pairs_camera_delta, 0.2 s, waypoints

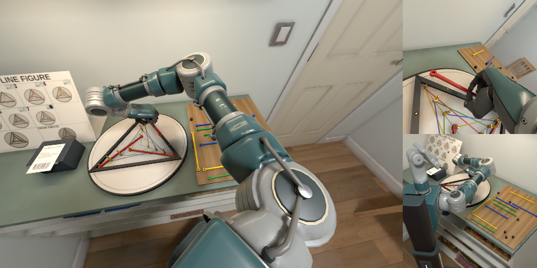R -227 -54 620, 8 55 83, 85 -48 24, 0, tips 18 36 106, 19 53 108, 7 43 66, -9 40 58, -20 38 54. Base. Head -45 51. Camera 519, 0 -62 -78

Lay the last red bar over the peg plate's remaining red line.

position x=-21 y=+9 z=-8 rotation rx=-0.1 ry=+6.1 rz=+7.5 grip=+1 thumb thumb_x=+3 thumb_y=+18 thumb_z=-11 index index_x=+4 index_y=-17 index_z=-12 middle middle_x=+0 middle_y=+0 middle_z=+0 ring ring_x=+0 ring_y=+0 ring_z=+0 little little_x=+0 little_y=+1 little_z=-1 | base forward=+0 left=+0 turn_left=+0.0 | head pan=+0.1 tilt=+0.0
